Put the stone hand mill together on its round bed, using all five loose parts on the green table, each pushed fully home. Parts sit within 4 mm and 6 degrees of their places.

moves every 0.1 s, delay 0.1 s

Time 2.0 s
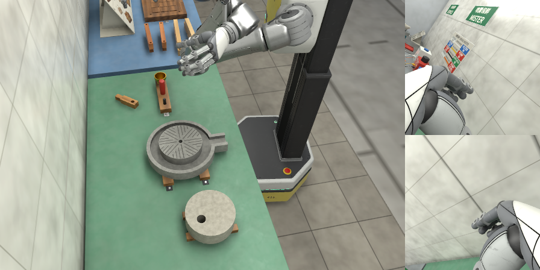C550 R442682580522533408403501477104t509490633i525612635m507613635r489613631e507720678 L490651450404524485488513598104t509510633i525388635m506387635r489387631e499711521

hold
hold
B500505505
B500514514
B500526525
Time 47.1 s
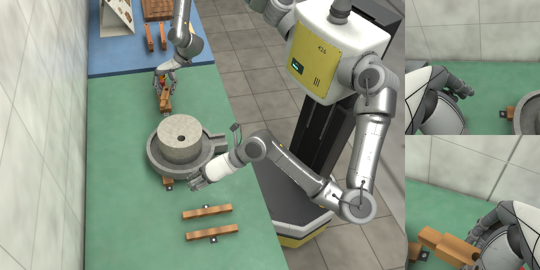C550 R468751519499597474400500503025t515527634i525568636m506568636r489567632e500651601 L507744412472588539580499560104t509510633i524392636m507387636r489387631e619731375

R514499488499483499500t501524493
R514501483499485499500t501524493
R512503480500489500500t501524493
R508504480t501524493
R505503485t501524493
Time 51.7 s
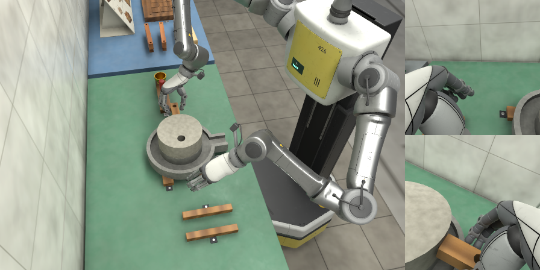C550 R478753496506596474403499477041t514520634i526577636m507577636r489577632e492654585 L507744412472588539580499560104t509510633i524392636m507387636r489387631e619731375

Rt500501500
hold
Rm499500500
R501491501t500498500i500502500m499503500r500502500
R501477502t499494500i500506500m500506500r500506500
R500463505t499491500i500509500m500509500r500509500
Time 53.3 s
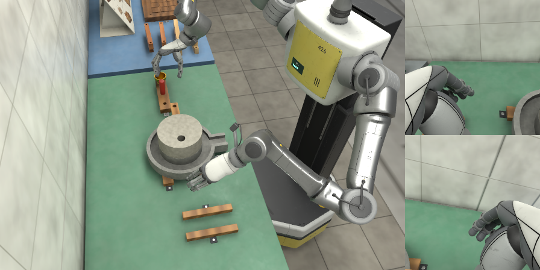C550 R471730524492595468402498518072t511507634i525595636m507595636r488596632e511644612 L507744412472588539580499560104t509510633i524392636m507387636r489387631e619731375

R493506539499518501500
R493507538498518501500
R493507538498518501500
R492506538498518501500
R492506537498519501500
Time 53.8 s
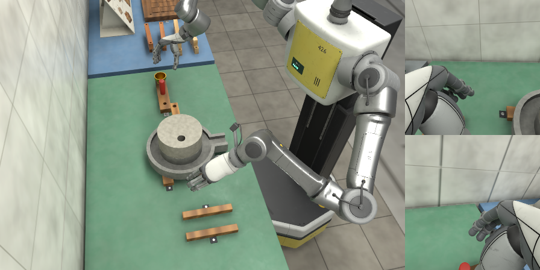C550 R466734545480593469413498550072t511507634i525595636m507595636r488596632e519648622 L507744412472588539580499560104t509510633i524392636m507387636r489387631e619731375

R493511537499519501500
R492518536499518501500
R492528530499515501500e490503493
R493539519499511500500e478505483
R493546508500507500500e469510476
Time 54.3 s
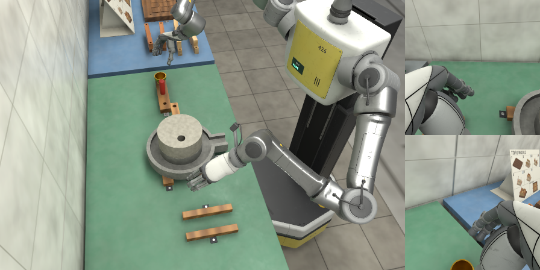C550 R461743565470592474435500576072t511507634i525595636m507595636r488596632e521650624 L507744412472588539580499560104t509510633i524392636m507387636r489387631e619731375

R495549501e465515471
R497543497
R499534496500500501500
R500522498
R501508499
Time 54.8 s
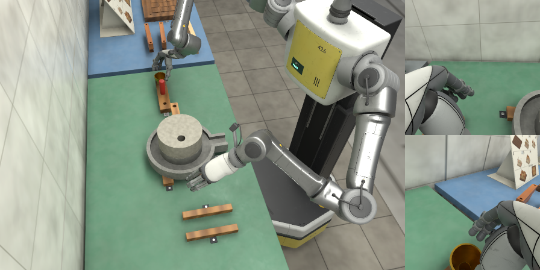C550 R457767566468591475439500580072t511507634i525595636m507595636r488596632e506657612 L507744412472588539580499560104t509510633i524392636m507387636r489387631e619731375

hold
hold
hold
hold
R501499499
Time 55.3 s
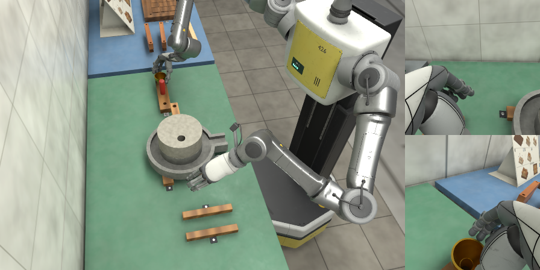C550 R457770566468591475439500579072t511507634i525595636m507595636r488596632e505659611 L507744412472588539580499560104t509510633i524392636m507387636r489387631e619731375

hold
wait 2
Rt501503500i500498500m500497500r500497500
Rt501505500i500497500m500495500r500496500
Ri500497500m500495500r500496500
Rt501504500i500497500m500495500r500496500
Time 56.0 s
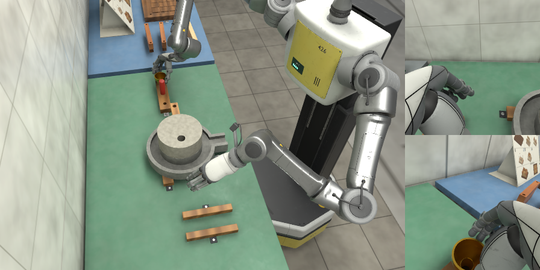C550 R457770566468591475439500579065t512510634i525592636m506592636r489593632e504659611 L507744412472588539580499560104t509510633i524392636m507387636r489387631e619731375

Rt501504500i500496500m500495500r500495500
Rt501504500m500495500r500495500
Rt501504500i500496500m500494500r500495500
Rt501504500i500496500m500494500r500495500
Rt500499500i500495500m500494500r500495500
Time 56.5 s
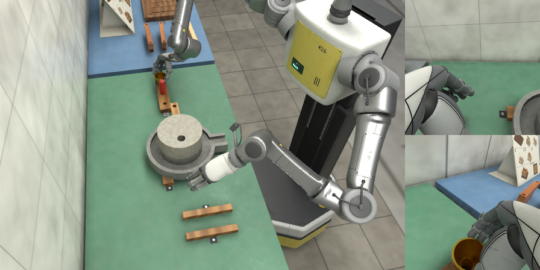C550 R457770566468591475439500579054t513515634i525587636m506584636r489585632e504659611 L507744412472588539580499560104t509510633i524392636m507387636r489387631e619731375

Ri500495500m500500499r500494500
Ri500494500r500494499
Ri500494500r500494499
Rt500503500i500498499m500499500r500498500
Rt501508499i500497499m500497500
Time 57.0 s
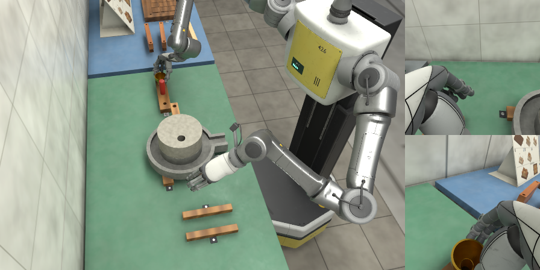C550 R457770566468591475439500580053t512513634i525580636m506583635r489576631e504659611 L507744412472588539580499560104t509510633i524392636m507387636r489387631e619731375

Rt501513499i500495499m500496500
Rt501513499i499494499
R501497500t501513499i499492499m500495499r500499500
R502489500t501512499i499491499r500498500
R502480500t501512499
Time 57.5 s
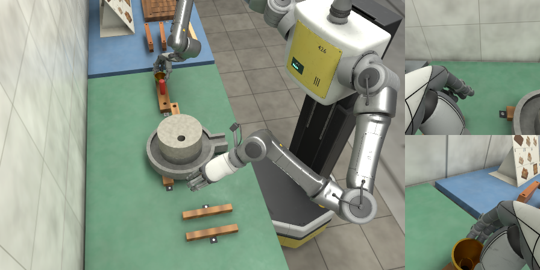C550 R457769566468591475439500579050t513516634i525581636m506582635r489576631e505659611 L507744412472588539580499560104t509510633i524392636m507387636r489387631e619731375

R501469500t501512499
R501460499t501513499
R501454499t501513498
R501450498t501513498
R503448493500499500500t501513498
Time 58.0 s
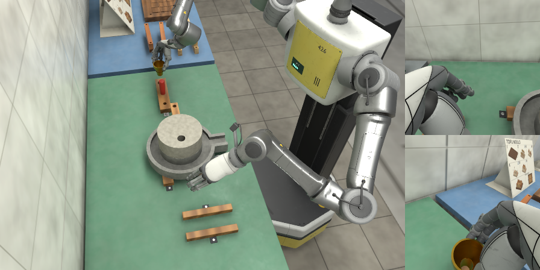C550 R457749566467591475439500580049t513516634i525581636m506581635r489575631e514652619 L507744412472588539580499560104t509510633i524392636m507387636r489387631e619731375

R505451484500498500500t501513499
R508463470500497500500t501513499
R511476458500496500500t501513499e481490478
R513487451500495500500t501513499e472489467
R514493449500495500500t501513499e468491462
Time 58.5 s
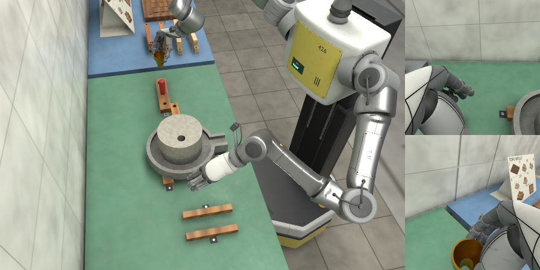C550 R461730551469591474435500576049t513516634i525581636m506581635r489575631e517647620 L507744412472588539580499560104t509510633i524392636m507387636r489387631e619731375

R515496449500495499500t501513498e468493458
R515497450500494499500t501513498e470494455
R515496449500494500500t501513498e472495453
R515496449500495500500t500513499e474497451
R515496449499495500500t500513499e479496450
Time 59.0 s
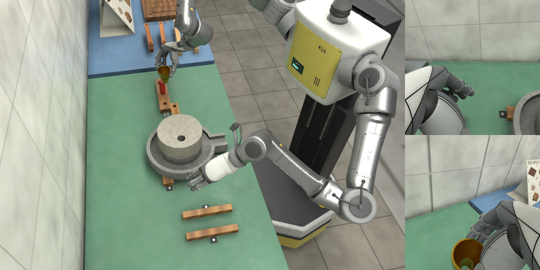C550 R468728523472592471428500570049t513516634i525581636m506581635r489575631e501642597 L507744412472588539580499560104t509510633i524392636m507387636r489387631e619731375

R515496449499495500500t500513499
R515496450500495500500t500513499
R515497451500494500500t500513498
R514496450499494500500t500513498
R514496450499495500500t500513498
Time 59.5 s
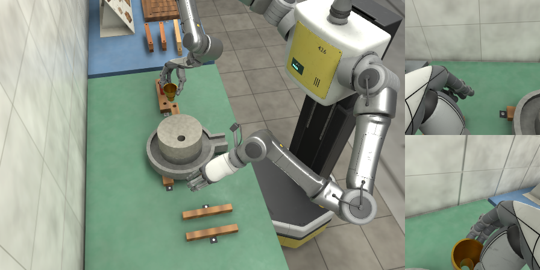C550 R476727495475592469422500562049t513516634i525581636m506581635r489575631e491641569 L507744412472588539580499560104t509510633i524392636m507387636r489387631e619731375

R514497450499495500500t500513499e497500450
R514497450499494500500t500513499
R515496451500494500500t500513499
R514497453500495501500t500513498
R513501457499495501500t500513498
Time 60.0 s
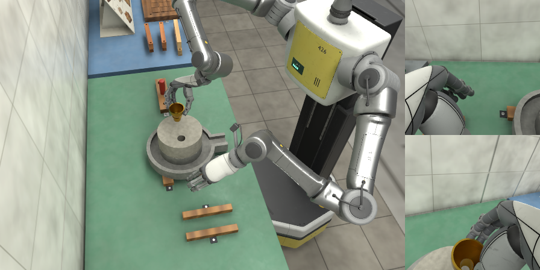C550 R483725467478592467416500554049t513515634i525581636m506581635r489575631e490641543 L507744412472588539580499560104t509510633i524392636m507387636r489387631e619731375

R511506465499496500500t500513498
R506512480t500513499
R502515494499499500500t500513499
R501510501t500513499
Rt500513498i499492499
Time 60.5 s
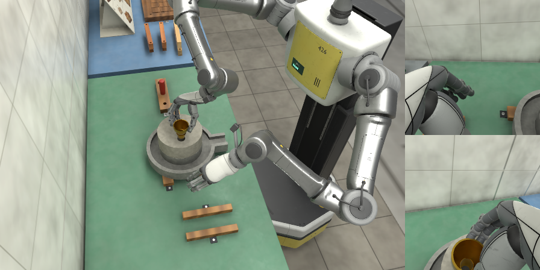C550 R487731453479592466414500551049t513515634i525581636m506581635r489575631e491646528 L507744412472588539580499560104t509510633i524392636m507387636r489387631e619731375

Rt500513498
R500499501t500513498
Rt500513499
R500501502t500513499
R500503503499500499500t500513499
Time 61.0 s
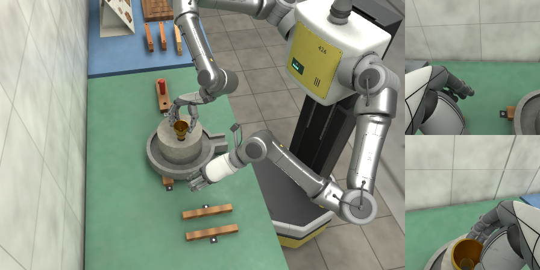C550 R487731453479591465414500551049t513516634i525581636m506581635r489575631e491647527 L507744412472588539580499560104t509510633i524392636m507387636r489387631e619731375

R499503503t500513498
R499503502499500499500t500513498
R500503502t500513498
R501504502t500513499
R501504501t500513499
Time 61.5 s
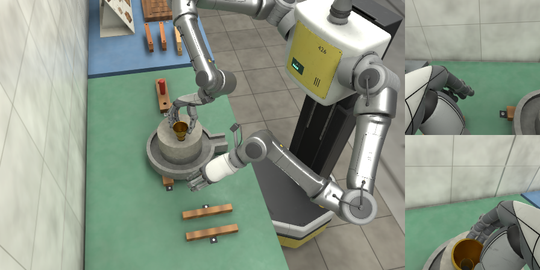C550 R486734454481591464414502551049t513516634i525581636m506581635r489575631e490648529 L507744412472588539580499560104t509510633i524392636m507387636r489387631e619731375

R501504501t500513499
R500504501t500513498
R501504501t500513498
R501504501t500513498
R501504502t500513499
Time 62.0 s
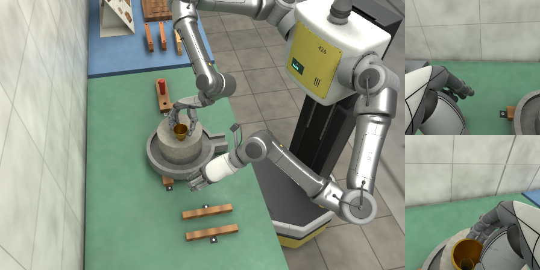C550 R486737454481591464414502551049t513516634i525581636m506581635r489575631e490650528 L507744412472588539580499560104t509510633i524392636m507387636r489387631e619731375

R501504502t500513499
R501504501t500513499
R500504501t500513498
R500503501t500513498
R501501501t500513498
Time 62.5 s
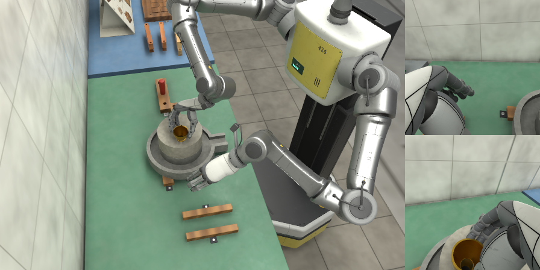C550 R486740454481591464414502551049t513516634i525581636m506581635r489575631e490652527 L507744412472588539580499560104t509510633i524392636m507387636r489387631e619731375

Rt500513499
Rt500513499
Rt500513499
Rt500510499i499494499m500497499
Rt500503500i500498500m500499500
R501499501t500499500i500501500m500501500
Rr500501500
Rt500499500i500501500m500501500r500502500
Rt500499500m500501500r500502500
Rt500497500i500503500m500503500r500504500
Rt499495500i500508500m500507500r500508500
R500499501t499493500i500511500m500509500r500513500
Rm500508500r500514500
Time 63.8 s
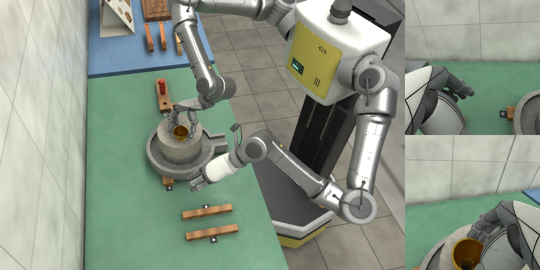C550 R486740454481591464414502551062t512510634i525588636m506588635r489582632e490652527 L507744412471588539580499560104t509510633i524392636m507387636r489387631e619731375

Rt500498500
hold
hold
Rt500501500
R501499501
R501499502
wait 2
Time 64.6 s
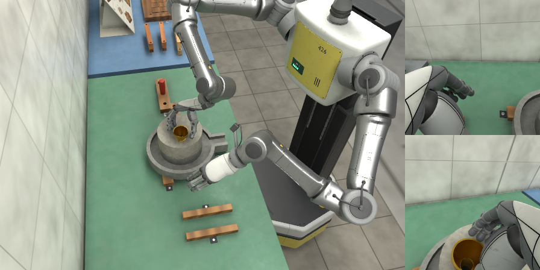C550 R486740454481591464414502551071t511508634i525594636m507594635r489594632e490652527 L507744412472588539580499560104t509510633i524392636m507387636r489387631e619731375

hold
R502485503t500502500i500499500m500496500r500497500
R502470504t501505500i500496500m500493500r500493500
R502458506t501508500i500492500m500490500r500490500e505473513
R502454510500501500500t502510500i500491500m500495500r500495500e506471516
R500460522500506500500t501503500i500497500m500495500r500495500e505475521
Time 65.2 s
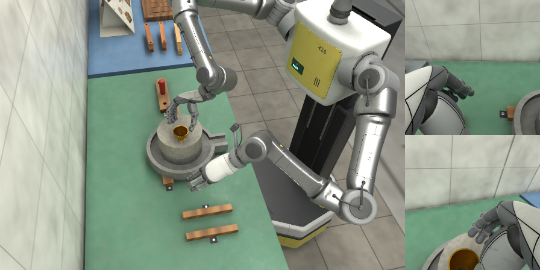C550 R487728455481591464414502551060t512512634i525590636m506587636r489587632e491645531 L507744412472588539580499560104t509510633i524392636m507387636r489387631e619731375

R496473534500511501500t500503500i500496500e502485524
R492492542500515501500i500496499m500499499e498497523
R490508546500517501500t501511498i499491498m500497499
R489516548500518502500t500502500i500499500m500499500
R490518548500518502500t500499500
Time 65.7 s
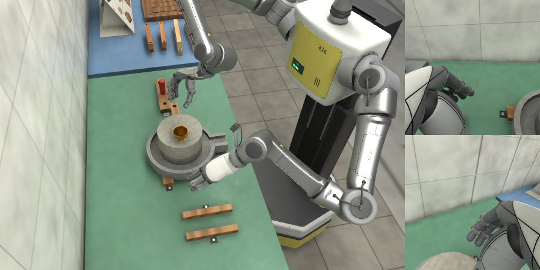C550 R484718473472591468426501567045t514520634i525581635m506583635r489583632e491638544 L507744412471588539580499560104t509510633i524392636m507387636r489387631e619731375

R490519548500518501500
R490518547500518501500i500501500
R490518547501518502500
R490518547501518502500e497512521
R490518547500518502500e498512524
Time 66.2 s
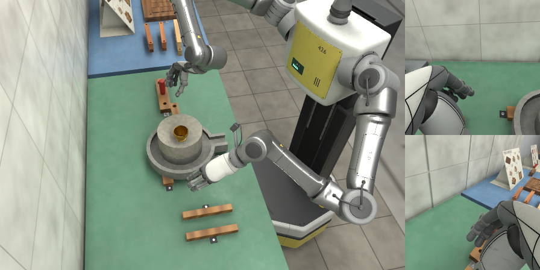C550 R477728499461589479452500588046t513519634i525582636m506582635r489583632e489644557 L507744412471588539580499560104t509510633i524392636m507387636r489387631e619731375

R490518546500518502500e499511524
R490517546500518501500e500512525
R490517546500518501500
R489518545500517502500
R489520544500517502500
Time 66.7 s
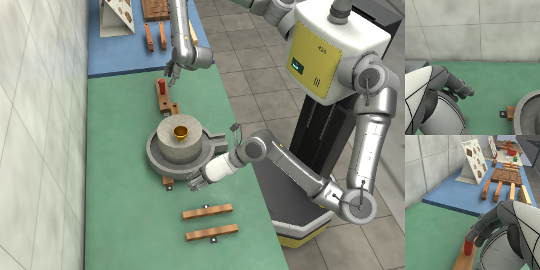C550 R471738525453588493484500599047t513519634i525582636m506582635r489583632e489650572 L507744412471588539580499560104t509510633i524392636m507387636r489387631e619731375

R489525540500515501500
R488531533500513501500
R489538521500508501500
R490542511
R492536504500501500500e493521486
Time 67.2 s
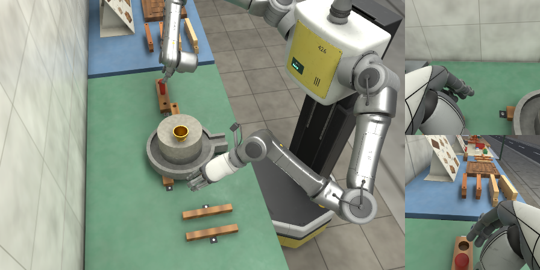C550 R464754545451587505510500600047t513519634i525582636m506582635r489583632e489660581 L507744412472588539580499560104t509510633i524392636m507387636r489387631e619731375

R495526501
R499513499
R501504500
hold
hold
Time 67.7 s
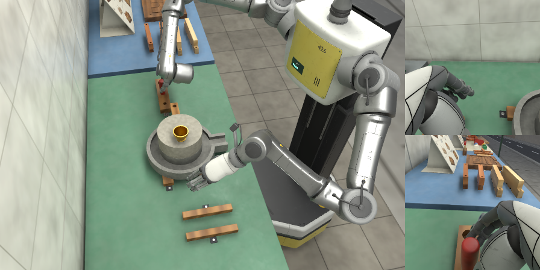C550 R461767546451587505511500599047t513519634i525582636m506582635r489583632e487667578 L507744412472588539580499560104t509510633i524392636m507387636r489387631e619731375

hold
hold
R501498499
hold
R501499499
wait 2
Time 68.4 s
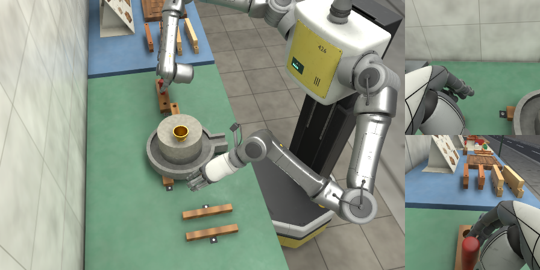C550 R461767546451587505511500599047t513519634i525582636m506582635r489583632e487667577 L507744412472588539580499560104t509510633i524392636m507387636r489387631e619731375

hold
R502499500500500501500t501503500i500496500m500497500r500496500
Rt501505500i500495500m500495500r500494500
Ri500495500m500495500r500494500
Rt501504500i500494500m500495500r500494500
Rt501504500i500494500m500495500r500494500
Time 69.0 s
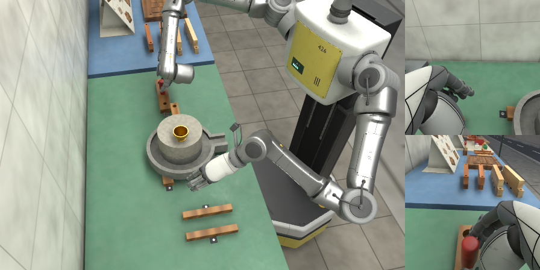C550 R461767546450587505511500599037t514524634i525577636m506577635r489576632e487667577 L507744412472588539580499560104t509510633i524392636m507387636r489387631e619731375

Ri500494500m500495500r500494500
Rt501504500i500494500m500495500r500494500
Rt501504500i500494500m500495500r500494500
Rt501504500i500494500m500495500r500494500
Rt500499500i500499500m500495500r500494500
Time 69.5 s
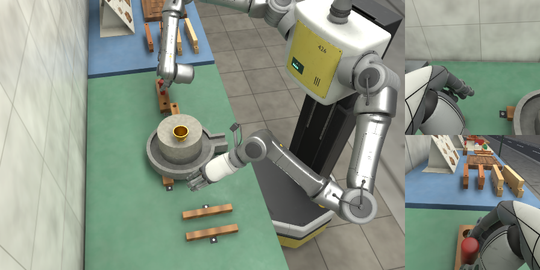C550 R461767546450587505511500599024t515529634i525568636m506569635r489566632e487667577 L507744412472588539580499560104t509510633i524392636m507387636r489387631e619731375

Rt501507498i499496498m500499499r500497500
Rt501516496i499493497m500498498
Rt502516496
Rt501514497i499492498m500497499
Rt501514497i499491498m500495499
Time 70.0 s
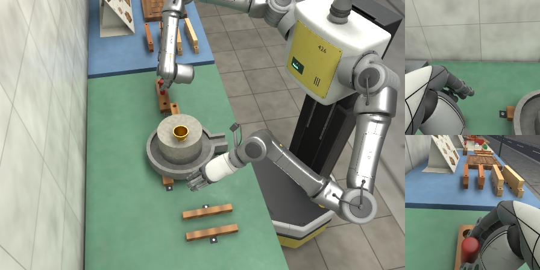C550 R461767546450587505511500599021t515531634i525567635m507569635r489562632e487667577 L507744412472588539580499560104t509510633i524392636m507387636r489387631e619731375

Rt501514496i499490497m500495498
R501497501t501514496m500494498
R501489501t501515496
R502480500t501515496i498490497
R502469498t501516496
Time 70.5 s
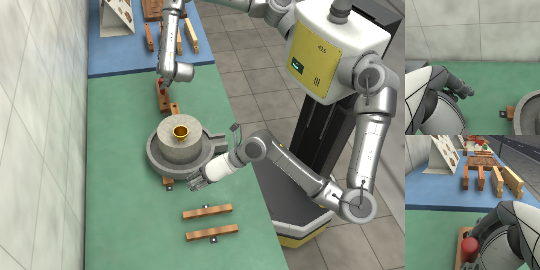C550 R461764546450587505510500599021t515531634i526567636m507568635r489562632e487666578 L507744412472588539580499560104t509510633i524392636m507387636r489387631e619731375

R503462494501499500500t501516496
R508460483501497500500t501517495i498489496
R512461471500495501500t501519495i498488496m499494498
R516466462500493501500t501519495
R517471457500492500500t501519494
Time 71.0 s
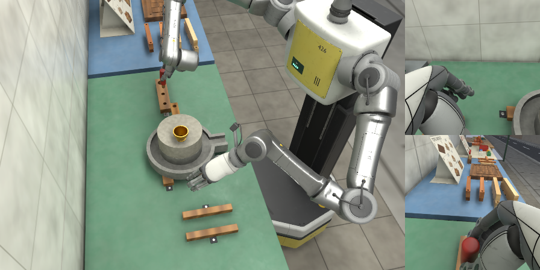C550 R465744536450586502505500600021t515531634i525567636m506568635r489562632e489656579 L507744412472588539580499560104t509510633i524392636m507387636r489387631e620731375

R518474455500492500500t501519494e498480460
R518475455499492500500t501519494e501475457
R518475455499492500500t501518495e503475459
R518476457498492500500t501518495e505476461
R516484461498493500500t501518495e504485465
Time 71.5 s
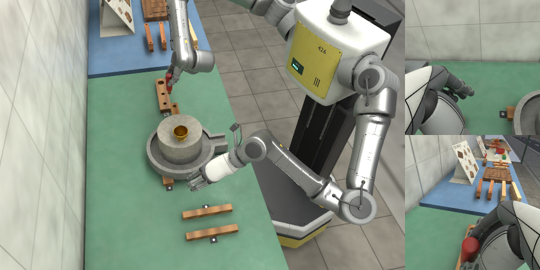C550 R474730511450586494489501599020t515531634i525567636m506568635r489562632e489645559 L507744412472588539580499560104t509510633i524392636m507387636r489387631e619731375

R513495468498494499500t501518494e502497471
R508508481499496499500t501518494
R503515494t501518494
R501511500t501518495
Rt501518495
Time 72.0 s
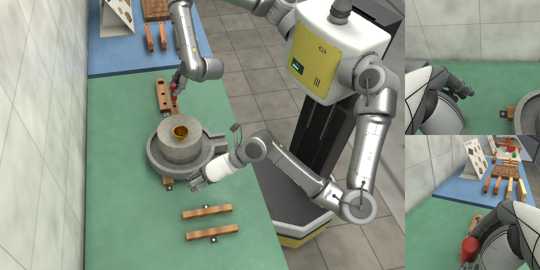C550 R479732499451587489482503598020t515531634i525567636m506568635r489562632e489643546 L507744412472588539580499560104t509510633i524392636m507387636r489387631e619731375

R501499502t501518495
Rt501518495
Rt501519495
Rt501519495
R500500501t500518495
Rt500518494
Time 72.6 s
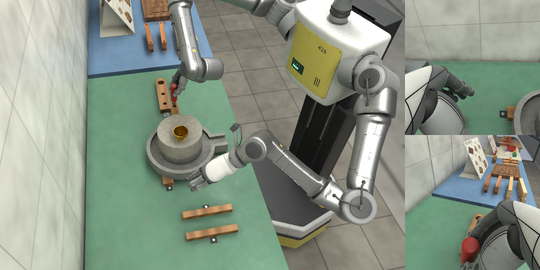C550 R479732499451587488482503598020t515531634i525567636m506568635r489562632e489643546 L507744412472588539580499560104t509510633i524392636m507387636r489387631e619731375

Rt500518494
Rt500518494
R501499501t500518495
Rt500518495
R501500501t500518495
R500502501499500499500t500518495m501494498
R499503502499500498500t500519495
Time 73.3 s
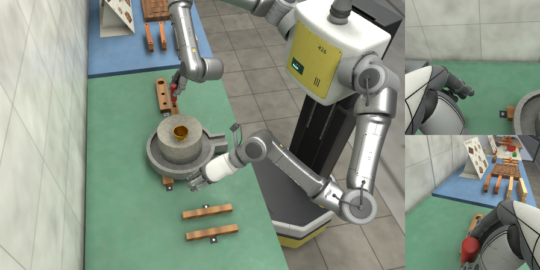C550 R479732500451587488482503598020t515531634i525567636m506568635r489562632e489643546 L507744412472588539580499560104t509510633i524392636m507387636r489387631e619731375

R499503502499500497500t500519495
R500503501t500519494
R501504501t500518494
R501505501t500518494
R501505500t500518494
